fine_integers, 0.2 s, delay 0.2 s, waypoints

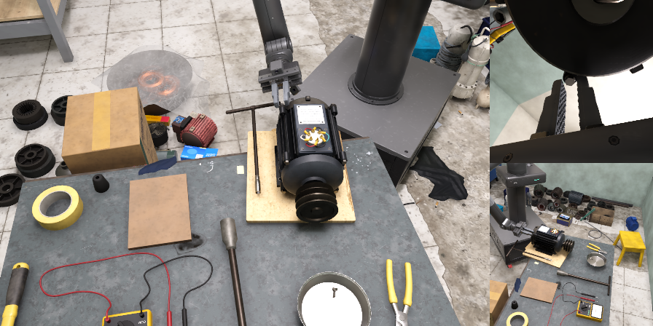R 509 -93 162, 82 57 0, -54 78 31, 15. Camera 1180 293 871, -50 -38 -78, -59 81 -1
50919,-9347,16233,-2356,15963,7214,1533

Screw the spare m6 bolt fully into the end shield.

50930,-9371,16168,-2338,15947,7232,733
